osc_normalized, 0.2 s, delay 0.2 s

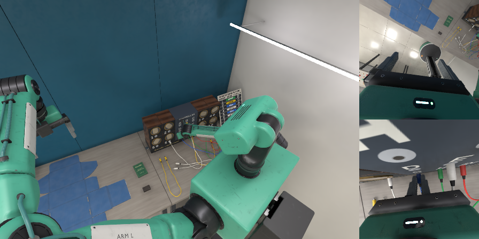R 669 -333 90, 45 -14 -88, -29 -96 1, 11. L 526 399 781, 0 0 -100, 0 -100 0, 110. Base. Camera -34 391 1283, 50 -50 -70, -70 -71 1

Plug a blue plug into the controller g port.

[-0.010, 0.001, -0.003, 0.000, 0.000, 0.000, 1.00, 0.000, 0.000, 0.000, 0.000, 0.000, 0.000, -1.00, 0.000, 0.000, 0.000]
